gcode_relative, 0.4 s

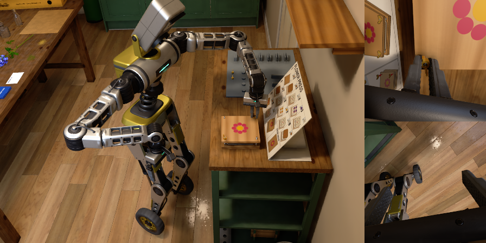R 300 -340 124, 0 0 -100, 0 -100 0, 110. L 483 200 76, 0 -1 -100, -97 -26 0, 13. Base. Camera 970 -1070 1253, -44 60 -67, 84 53 -8

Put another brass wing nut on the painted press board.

T2 G91 G1 X-0.4 Y-0.2 Z0.8 A-0.1 B0.0 C-48.0 S0.0
